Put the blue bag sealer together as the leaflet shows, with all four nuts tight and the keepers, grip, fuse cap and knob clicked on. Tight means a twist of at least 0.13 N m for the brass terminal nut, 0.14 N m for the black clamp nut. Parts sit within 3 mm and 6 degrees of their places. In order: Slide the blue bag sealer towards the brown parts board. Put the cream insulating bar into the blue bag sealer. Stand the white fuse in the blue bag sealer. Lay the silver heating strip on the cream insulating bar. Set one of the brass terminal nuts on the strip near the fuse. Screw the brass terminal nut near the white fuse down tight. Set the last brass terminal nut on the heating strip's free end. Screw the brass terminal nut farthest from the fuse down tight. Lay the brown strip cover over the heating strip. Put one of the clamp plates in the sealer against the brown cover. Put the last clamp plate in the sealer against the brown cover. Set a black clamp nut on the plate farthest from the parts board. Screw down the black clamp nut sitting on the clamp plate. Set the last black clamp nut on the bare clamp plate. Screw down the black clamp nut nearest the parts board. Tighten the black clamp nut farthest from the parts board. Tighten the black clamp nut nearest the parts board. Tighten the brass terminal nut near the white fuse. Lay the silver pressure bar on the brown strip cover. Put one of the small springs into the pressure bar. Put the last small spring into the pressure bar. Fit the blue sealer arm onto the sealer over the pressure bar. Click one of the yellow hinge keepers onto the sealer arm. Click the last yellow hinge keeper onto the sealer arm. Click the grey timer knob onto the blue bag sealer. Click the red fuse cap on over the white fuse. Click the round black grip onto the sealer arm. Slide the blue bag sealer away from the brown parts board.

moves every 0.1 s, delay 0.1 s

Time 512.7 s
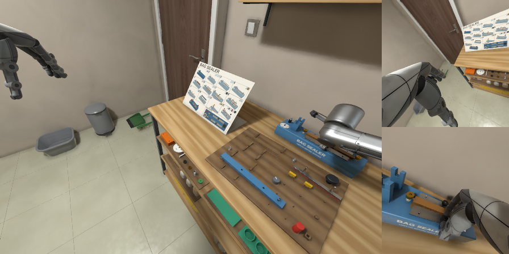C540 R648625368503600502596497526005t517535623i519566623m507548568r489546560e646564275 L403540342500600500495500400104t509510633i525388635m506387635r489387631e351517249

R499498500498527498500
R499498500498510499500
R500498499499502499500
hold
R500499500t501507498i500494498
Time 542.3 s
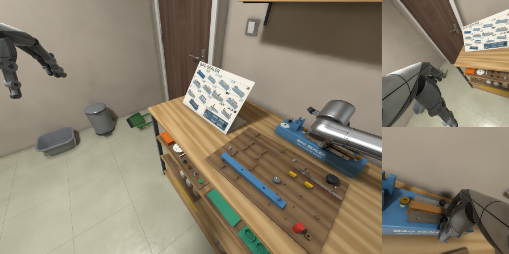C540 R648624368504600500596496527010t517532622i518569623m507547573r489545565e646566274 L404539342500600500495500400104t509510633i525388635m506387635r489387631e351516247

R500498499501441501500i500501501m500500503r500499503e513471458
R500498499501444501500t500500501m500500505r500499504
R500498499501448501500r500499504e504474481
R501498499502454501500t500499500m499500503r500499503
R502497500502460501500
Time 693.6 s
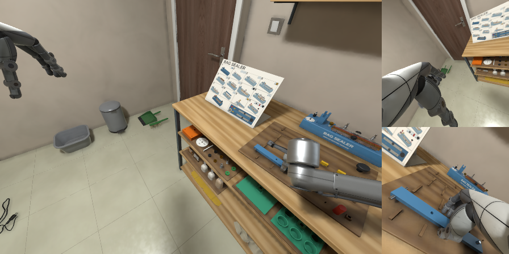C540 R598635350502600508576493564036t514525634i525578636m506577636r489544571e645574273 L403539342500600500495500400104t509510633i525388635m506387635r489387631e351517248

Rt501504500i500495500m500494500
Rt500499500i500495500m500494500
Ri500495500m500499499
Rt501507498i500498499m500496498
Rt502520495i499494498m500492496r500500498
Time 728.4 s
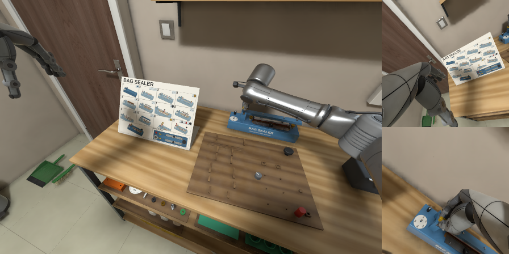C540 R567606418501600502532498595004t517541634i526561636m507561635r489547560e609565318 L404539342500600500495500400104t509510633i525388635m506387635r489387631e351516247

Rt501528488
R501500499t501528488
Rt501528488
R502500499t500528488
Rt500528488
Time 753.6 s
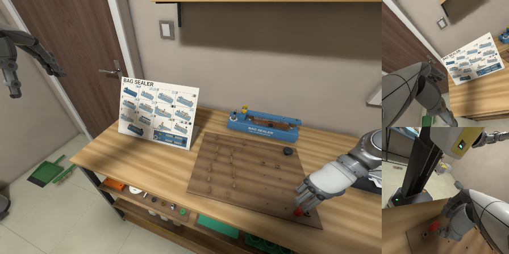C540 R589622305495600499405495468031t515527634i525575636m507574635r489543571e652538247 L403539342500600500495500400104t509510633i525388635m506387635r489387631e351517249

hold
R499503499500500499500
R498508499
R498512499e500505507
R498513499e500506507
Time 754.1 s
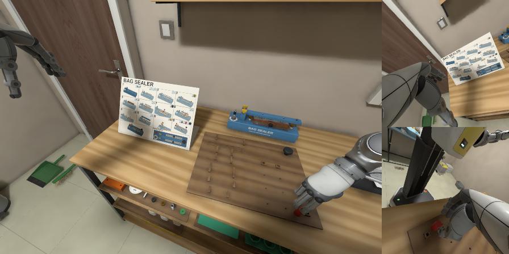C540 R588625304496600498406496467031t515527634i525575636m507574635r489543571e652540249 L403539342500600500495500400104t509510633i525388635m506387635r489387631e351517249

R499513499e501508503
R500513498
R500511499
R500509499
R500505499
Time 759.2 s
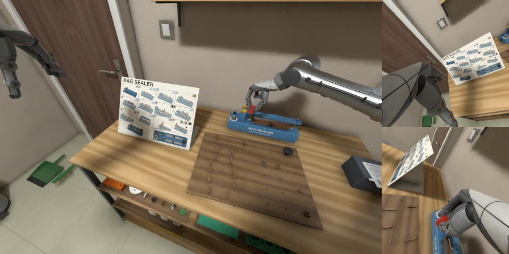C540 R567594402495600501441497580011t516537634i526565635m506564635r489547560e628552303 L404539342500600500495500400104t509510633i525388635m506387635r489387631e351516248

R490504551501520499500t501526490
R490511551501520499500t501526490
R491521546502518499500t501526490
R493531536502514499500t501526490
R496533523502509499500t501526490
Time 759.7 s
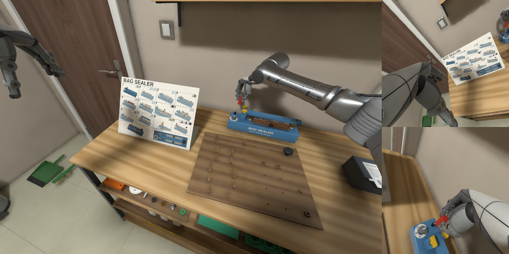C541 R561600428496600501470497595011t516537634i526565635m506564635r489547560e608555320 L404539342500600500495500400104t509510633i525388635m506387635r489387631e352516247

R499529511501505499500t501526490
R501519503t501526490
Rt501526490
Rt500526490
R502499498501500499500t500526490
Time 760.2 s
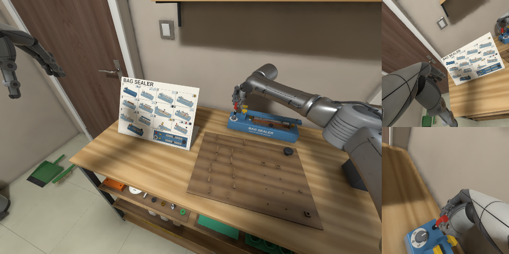C540 R560610433497600502476497597011t516537634i526565635m506564635r489547560e600562324 L404539342500600500495500400104t509510633i525388635m506387635r489387631e351516247

Rt500526490
Rt500526490
R501502499501500500500t500526489
R501506499502500501500t500526489m500489495
R502509498t500526490
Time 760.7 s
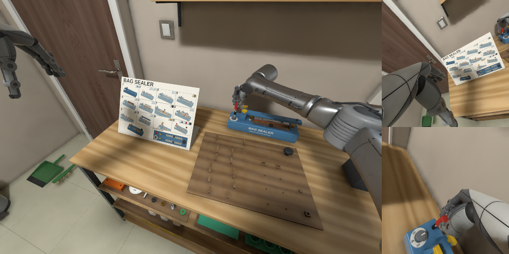C540 R561611433497600504476495597011t516537634i526565636m506564635r489547560e601563323 L404539342500600500495500400104t509510633i525388635m506387635r489387631e352516247

R502511498t500526490
R501512499t500526490
R500512499t500526490
R500512499t500526490
R501514498t500526490e496505501
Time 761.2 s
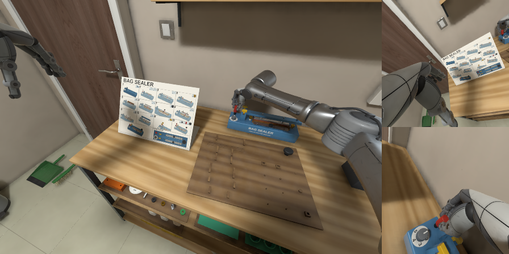C540 R561616433497600505476494597011t516537634i526565636m507564635r489547560e601566324 L404539342500600500495500400104t509510633i525388635m506387635r489387631e352516248

R502515498t500526490
Rt500526490
R501500498t500526489
Rt500526489
Rt500526489
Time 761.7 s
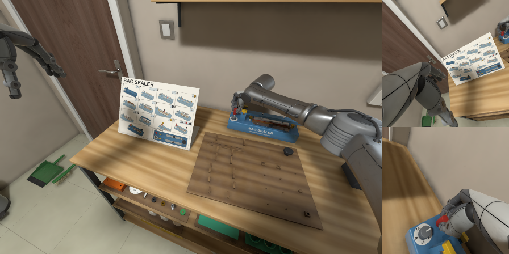C540 R561620433497600505476495597011t516537634i526565635m507564635r489547560e601567323 L404539342500600500495500400104t509510633i525388635m506387635r489387631e352516247

Rt500526490
R501502499t500526490
R501504499t500526490
R501505499t500526490
R501507499t500526490
R501508499t499526489
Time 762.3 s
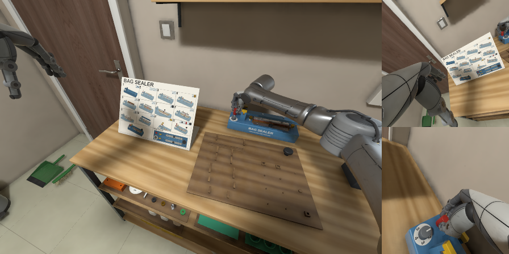C540 R561620433497600505476495597011t516537634i526564635m507563635r489547560e601567324 L404539342500600500495500400104t509510633i525388635m506387635r489387631e352516248

R501509499t500526490
R502510499t500526490
R502511499t499527490
Rt499527490
Rt503527489i497486495m499488495
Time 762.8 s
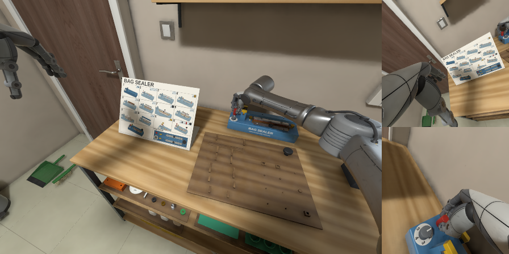C540 R561621434497600505476494597011t516536634i526564635m507563634r489547560e600568324 L404540342500600500495500400104t509510633i525388635m506387635r489387631e352516249

Rt503528489
Rt503528489
Rt503528489
Rt503527489
R501508499t503527489
R501505499t503527489
R502503499t503527489
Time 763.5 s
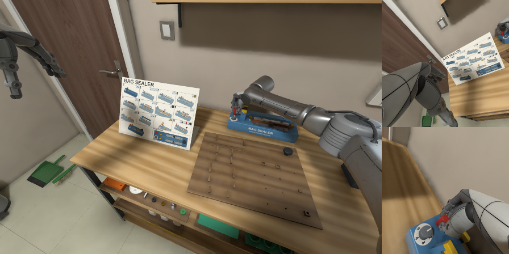C540 R561621434497600505476494597011t516536634i525564635m506562634r489547560e600568324 L404540342500600500495500400104t509510633i525388635m506387635r489387631e352517249

R502501499t503527489
R501500499t503527489
R501498499t503527489
R501497499t503527489
R501497499t503527489m500489494
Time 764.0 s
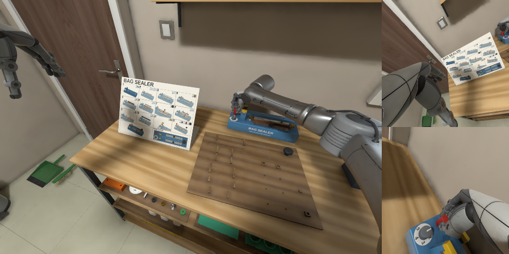C540 R561620433497600504476495597011t516536634i525564635m506562635r489547560e600567323 L404539342500600500495500400104t509510633i525388635m506387635r489387631e351516248

Rt503527489
Rt503527489
R501497499t503527489
Rt503527489
Rt503527489
Rt503527489
Rt503527489
Rt502521493i498489496m500491496
Rt501507498i499496499m500497499
R501497498t500499500i500501500m500501500
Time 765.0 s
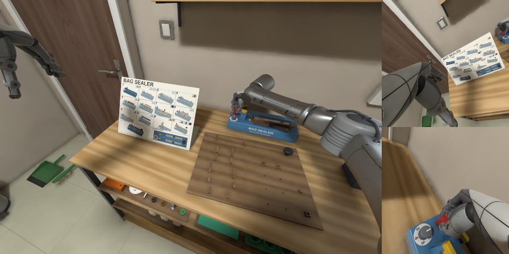C541 R561620433497600504476495597011t516536634i526565636m507563635r489547560e601567323 L404539342500600500495500400104t509510633i525388635m506387635r489387631e352516247

hold
Ri500501500m500501500
Rt500500499
Rt500498500i499502500m500503500
Rt499494499i499507499m500508499r500499503
Rt499492500i500509499m500510500r500499506
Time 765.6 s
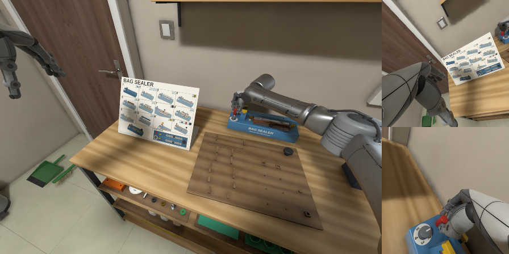C540 R561620433497600504476495597017t516533634i526568636m507565635r489547560e601567323 L404539342500600500495500400104t509510633i525388635m506387635r489387631e352516247

Rt499495500i500506499m500507500r500499506
Ri500502501r500499505
Ri500499500r500498504
Rr500498504
hold
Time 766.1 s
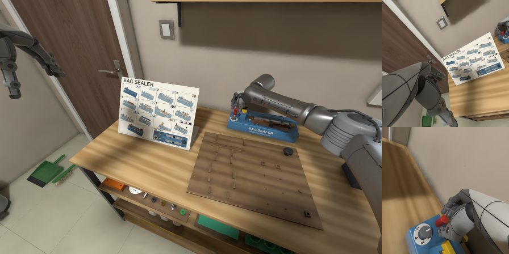C540 R561620433497600504476495597032t515527634i525575636m507575635r489544569e601567323 L404539342500600500495500400104t509510633i525388635m506387635r489387631e352516247

hold
R501499499
R501498499
R501490499
R501481498
R504467494500499500500
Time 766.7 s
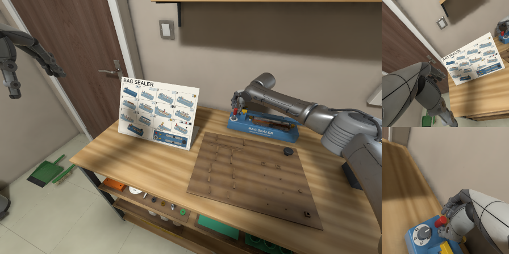C541 R561617433497600504476495597032t515527634i525574635m507575635r489543571e601566323 L404539342500600500495500400104t509510633i525388635m506387635r489387631e352516247

R508459488500497500500
R517460478500495500500e526478486
R526470467500493500500e537482477
R533483458500492500500e544488468
R536495455499491500500
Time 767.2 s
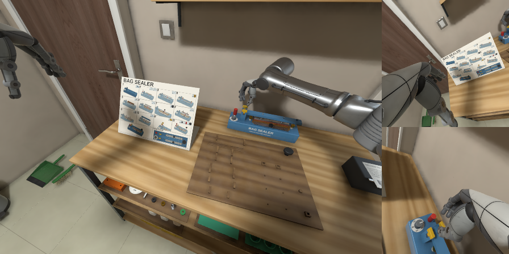C540 R569600423497600505469494595032t515527634i525574635m507575635r489543571e613557317 L404539342500600500495500400104t509510633i525388635m506387635r489387631e352516247

R536504454499490500500
R535510455499490500500
R534514455499491500500
R534516456498491500500
R534519456498491500500
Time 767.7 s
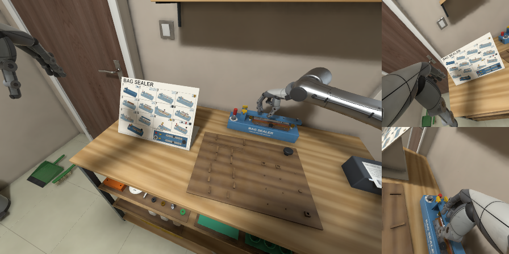C540 R588605398498600505452495588032t515527634i525574635m507575635r489543571e637555292 L404539342500600500495500400104t509510633i525388635m506387635r489387631e351516247

R533521457499491500500
R532523457499491500500
R532524459499491500500e517495466
R530525461499492500500e513495470
R527524465499493500500e510498474
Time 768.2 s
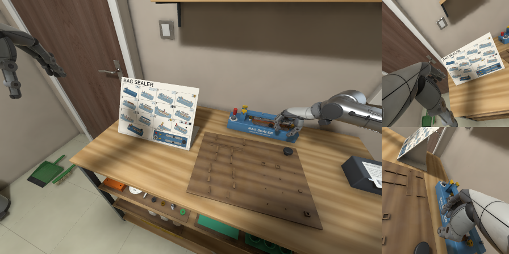C540 R603615379498600504440495580032t515527634i525574635m507575635r489543571e645554277 L403539342500600500495500400104t509510633i525388635m506387635r489387631e351516248

R520520474499495500500e506500482
R512515483499497500500
R505508492
R501502496500499500500
R500499499
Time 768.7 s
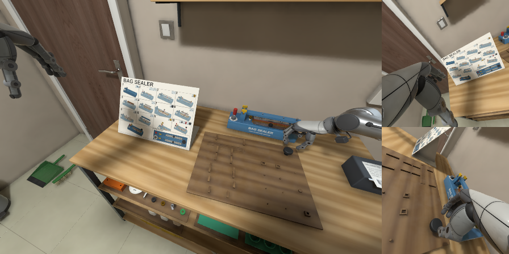C540 R611623370498600503435496576032t515527634i525574635m507575635r489543571e649552268 L403539342500600500495500400104t509510633i525388635m506387635r489387631e351517248

hold
Rt499497500i500503500m500503500
R499503500t499494500i500507500m500506500
R498508500t498491500i500509500m500509500
R498511500499501500500
R499512500
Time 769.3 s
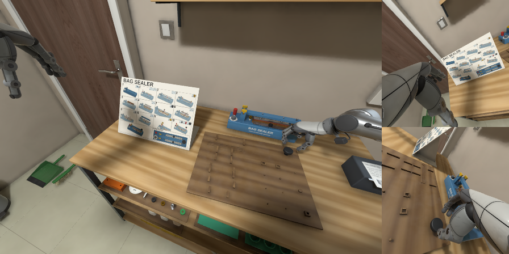C540 R610625370497600504435496576044t514521634i525581635m507581635r489543571e649554268 L403539342500600500495500400104t509510633i525388635m506387635r489387631e351517248

R500513499500500500500
R500513498
R500511498
R499509499
R499505500
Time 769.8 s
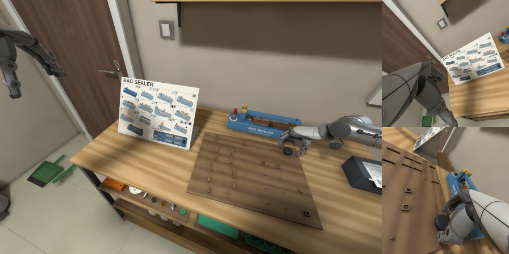C540 R610632370497600503435496576051t513517634i525584635m507585635r489543571e648557269 L403539342500600500495500400104t509510633i525388635m506387635r489387631e351516248

hold
R500499499
hold
Rt500502500i500499500m500499500
Rt501506500i500496500m500496500
Rm500496500
Rt501504500i500496500m500496500
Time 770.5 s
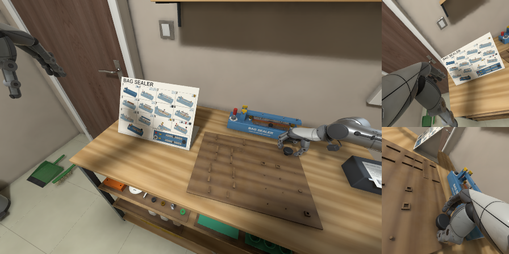C540 R610633370497600503435496576047t513519634i525583635m507583635r489543571e648558269 L403539342500600500495500400104t509510633i525388635m506387635r489387631e351516248

Rt500503500i500496500m500496500
Rt500503500i500496500m500496500
Rt500503500i500496500m500496500
Rt500499500i500497500m500496500
Rt500498500i500496500m500496500
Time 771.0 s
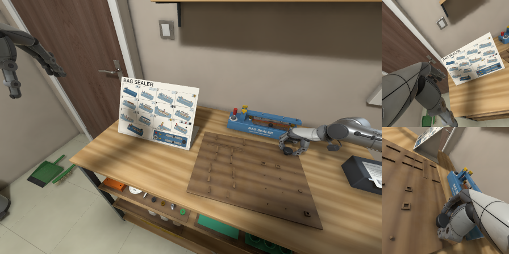C540 R610633370497600503435496576035t514524634i525576635m507576635r489543571e648558269 L403539342500600500495500400104t509510633i525388635m506387635r489387631e351516248

Ri500501500m500496500
Rm500496500
Rt500501500i500501500m500501500
Rt501510499i500495500m500498499r500500499
Rt501515497i499493499m500495498r500500497
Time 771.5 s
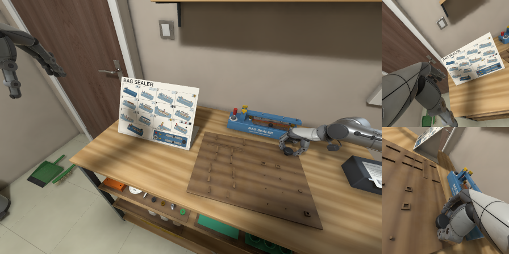C540 R610633370497600503435496576036t514522634i525575635m507573635r489543571e648558269 L403539342500600500495500400104t509510633i525388635m506387635r489387631e351517248

Rt501513498m500494498
R500495499t501514497i499493498m500492497r500500497
R500490499t501516496i499491498m500491497r500500497
R500485499t501518496m500491497r500500497
R499483499t501520495i499489498m499489497r500500497
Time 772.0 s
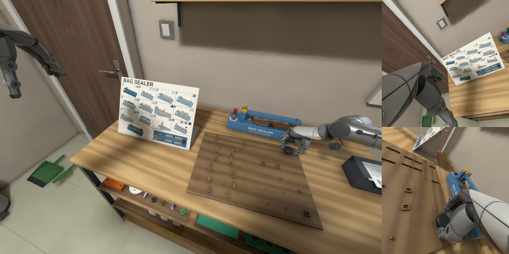C540 R610631370497600503435496576031t514525634i525573635m507572635r489543566e648557269 L403539342500600500495500400104t509510633i525388635m506387635r489387631e351517248

R499484499t501521495r500501497
R500488499t501522494i499489497r500501497
R500493499t501522494m500489496
Rt501523494r500501498
Rt501524494i498489497
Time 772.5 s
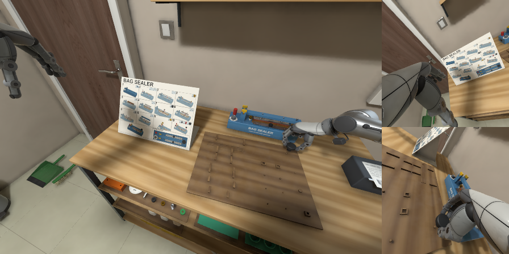C540 R610625370497600503435496576030t514525634i526572635m506571635r489544562e649554268 L403539342500600500495500400104t509510633i525388635m506387635r489387631e351517248

Rt501524494r500501499
R500498500t502525493i498488497m500488496r500502499
R502494504500501500500t502525492m500488495
R505488508500502500500t502526492
R510480516500504500500t502526492i498487496m499487495
R514474523500506500500t502526493e494494516
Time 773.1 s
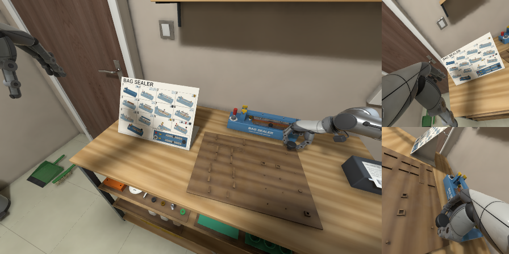C540 R612622373497600503437496577030t514526634i526573636m507572635r489547560e648554270 L403539342500600500495500400104t509510633i525388635m506387635r489387631e351517248

R517470530501508499500t502527492i498486496
R518468533501508499500t502528492
R520469535501508499500t502528492
R520471536501509499500t502528491m500487494
R520476535501509498500t501527491
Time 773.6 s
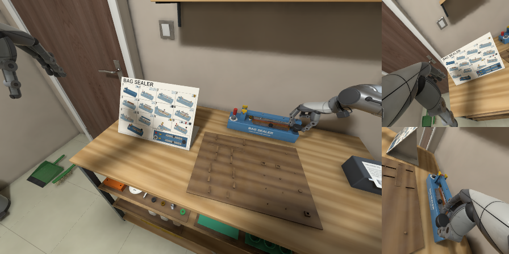C540 R620609388498600504446496584030t514526634i525572635m506571635r489547560e644552279 L403539342500600500495500400104t509510633i525388635m506387635r489387631e351516248

R518482531501508498500t501527492
R513493522501506499500t501527492
R508503513501504499500t501528492
Rt501528492
R501502500t501528492
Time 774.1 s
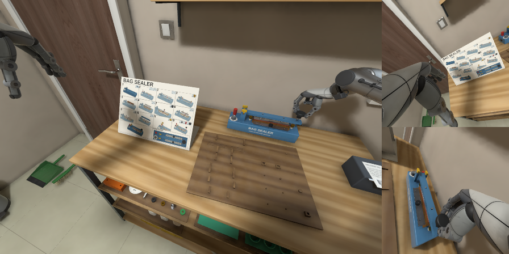C540 R628603402499600504457496590030t514526634i526572635m507571635r489547560e638553290 L404539342500600500495500400104t509510633i525388635m506387635r489387631e351516248

Rt501528492
Rt501528492
Rt501528492
R500503500t501528491
R500507500t501528491m500487495
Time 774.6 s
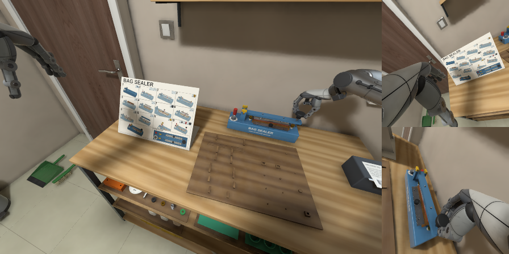C540 R628603402500600505457496590030t514525634i526572635m507571635r489547560e638553290 L403539342500600500495500400104t509510633i525388635m506387635r489387631e351516248

R499509499t501528491
R499508499t501528492
R499505499t501527492
Rt501528492
Rt501528492
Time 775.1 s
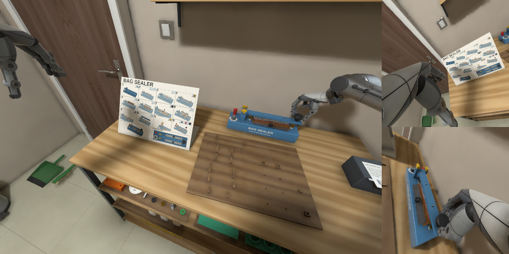C540 R628607402500600505457496590030t514525634i526572635m507571635r489547560e638555291 L403539342500600500495500400104t509510633i525388635m506387635r489387631e351516248

Rt501528492
R500501499t501528491
R500503499t501529491
R500505499t501529491
R500507499t501529491
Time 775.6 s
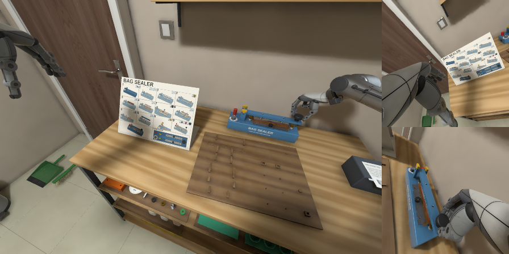C540 R628607403500600505458496590030t514525634i526572635m507571635r489547560e638555291 L403539342500600500495500400104t509510633i525388635m506387635r489387631e351516248

R500509499t501529491
R500511499t501529491
R500513498t501529491i498486496
R500514498t503530491
R499513499t503530491
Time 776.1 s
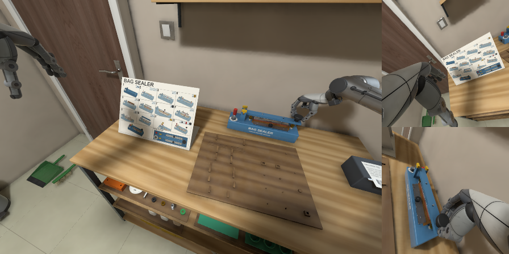C540 R628608403500600506458495590030t514525634i526572635m507571635r489547560e638556292 L404539342500600500495500400104t509510633i525388635m506387635r489387631e351517249

R499513499t503530491
Rt503530491m499487495
Rt503530491
Rt503530491
Rt503530490
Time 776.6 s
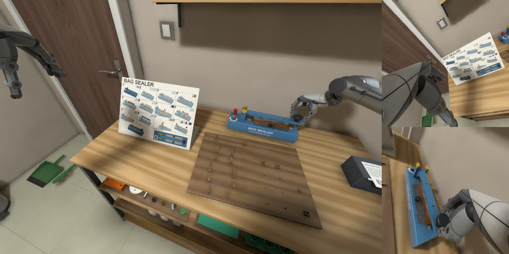C540 R628608403500600506458495590030t514525634i526572635m507571635r489547560e638556292 L404539342500600500495500400104t509510633i525388635m506387635r489387631e351517250

Rt503530490
R500509499t503530491e499501502
R500506498t503530491e500498501 Le500501501
R500503498t503530491
R499500498t503530491
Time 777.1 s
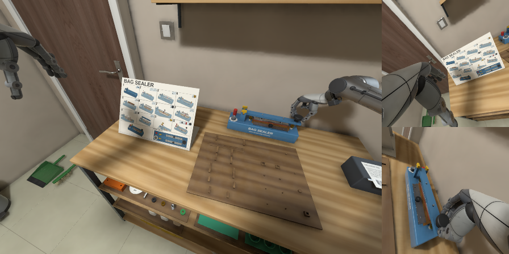C540 R628608403500600505457495590030t514525634i526572635m506571634r489547560e638555292 L404540342500600500495500400104t509510633i525388635m506387635r489387631e351516249

R499498499t503530491
R499496499t503530491
R499495499t503530491
R499494499t503530491
Rt503530491
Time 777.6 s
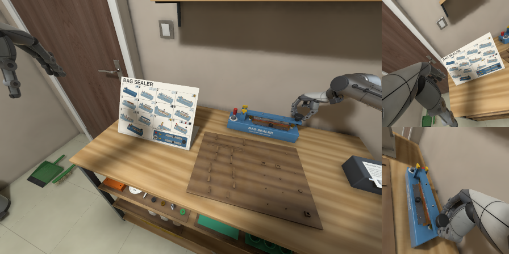C540 R628607402500600505457496590030t514525634i526572635m507571635r489547560e638554291 L403539342500600500495500400104t509510633i525388635m506387635r489387631e351516248

Rt503530491
Rt503529491
Rt503529491
R500499499t503529491m500486494
R500500498t503529491
R500502498t503529491
R500502499t503529491
